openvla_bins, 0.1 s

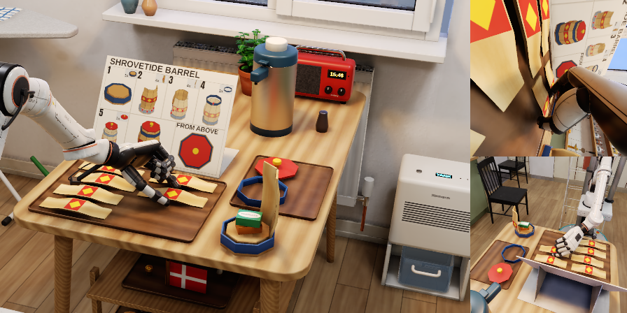R -179 96 1932, 72 68 14, 27 -46 85, 38, tips 21 26 177, 21 107 178, 9 62 106, -14 57 94, -30 55 84. Base. Camera 1772, 4 -88 -47

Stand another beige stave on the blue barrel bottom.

128 128 128 128 128 128 57 128 130 128 128 126 128 128 128 128 128 128 128 128 128 128 128 128 128
